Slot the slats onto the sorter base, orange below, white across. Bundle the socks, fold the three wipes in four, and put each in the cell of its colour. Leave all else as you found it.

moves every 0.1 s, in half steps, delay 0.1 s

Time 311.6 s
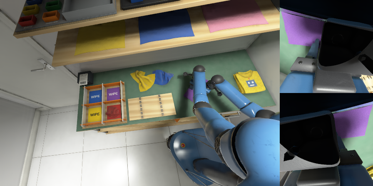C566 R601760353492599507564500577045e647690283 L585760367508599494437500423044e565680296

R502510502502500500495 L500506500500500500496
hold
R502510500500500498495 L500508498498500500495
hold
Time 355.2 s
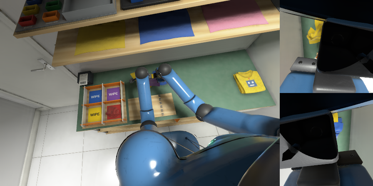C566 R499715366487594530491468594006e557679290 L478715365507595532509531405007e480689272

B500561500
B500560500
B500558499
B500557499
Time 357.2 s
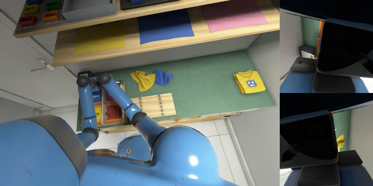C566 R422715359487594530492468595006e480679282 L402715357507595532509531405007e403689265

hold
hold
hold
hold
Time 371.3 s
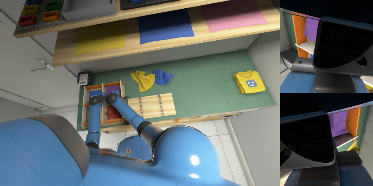C566 R422752351485588545492453588015e487687269 L401752349506588548509547412016e405694242

R504446476500500500505 L502446476498500500505
R505432481496500499500 L501432480494500499500
R510426487490500500509 L500426488490500499508
R528432504488506500500 L508432503488494498500
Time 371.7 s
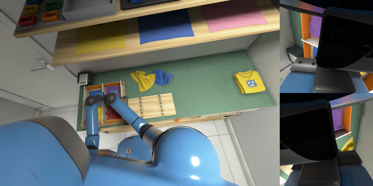C566 R424736347485590542492457590024e489688266 L401736345506590544510543410021e405694240

R547446521488512500500 L520446517488488496511
R564462532490516500500 L530462529490484497500
R574476535492518501505 L538476532492482497503
R576482536491520503500 L542480531492480497500
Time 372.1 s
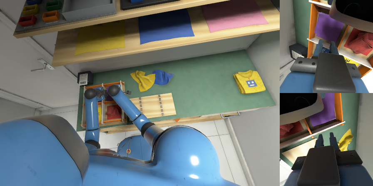C566 R438728354489592536504464593029e492688269 L408728351503593538522536410030e406693250

R577482536493522503503 L540480530492480497500
R576482536494520501500 L540480532495480495500
R574482533492520501500 L540482532495480495505
R574482535492520501500 L540482532492480497500
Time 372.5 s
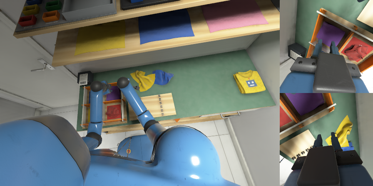C566 R455724361493594532520470593032e496688274 L417724358500594533537531413035e408691260

R576482536494520501505 L540482532492480497503
R576480536494520501500 L540482530494480497500
R574482533494520501500 L540480530495480495500
R566484530494518501500 L536482528495482495500
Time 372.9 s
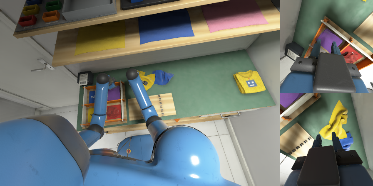C566 R470721368496596529532474591037e499686279 L425721364498596529550526417038e413686271

R557484527494516501503 L531484525494486497503
R543488521496512501500 L524488518496490497500
R528492514498508502500 L514492512498492498500
R513496506 L507496505
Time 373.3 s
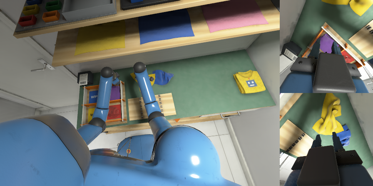C566 R480718374497597526541478588040e502684284 L430718369497597526558523422041e415682278

R504498501
hold
hold
hold
R506496501500496498500 L508500501498502500500
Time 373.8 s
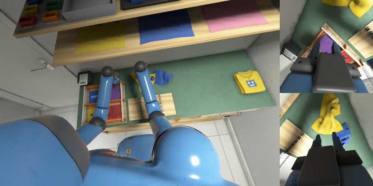C566 R480718373497597526541478588040e502684284 L430718369497597526558523422041e416682278

R516492504498492498500 L518500501496506501500
R525490506499484496500 L530498503496508501500
R531488509499478496503 L540498502494510501503
R539484510499474494500 L548498503492514501500
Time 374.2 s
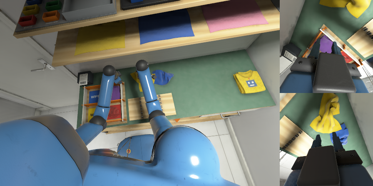C566 R485716375497597525530478593040e504683286 L436718369498597522553520418041e418680281

R545480511499472494504 L554498504492516501504
R545480511497470493500 L556498504492516501500
R545480513497470491506 L556498504490516500500
R547480513499470492500 L556496504490516500500
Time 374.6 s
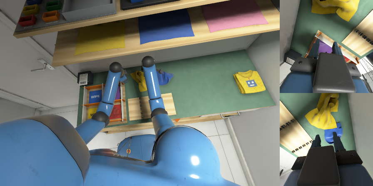C566 R494712377496597522510478597046e507682290 L447718370499599517544515411045e424675287

R547482511497470493500 L556496504492516501503
R545480511497470493500 L556498504492516501500
R545480511499470492500 L556498506490516500500
R547482511499470492500 L556496504490516500500
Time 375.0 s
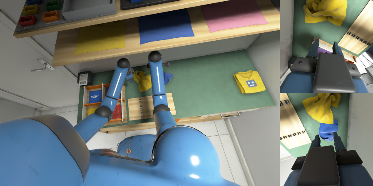C566 R505708380497598520483480596046e511679294 L461718372500600508531508405048e431667293

R545480513497470493504 L554496504492516501500
R541482510497472493500 L550496504492516501500
R535484509499476494500 L542496504494512501503
R525488506499482496500 L532498503496508501500
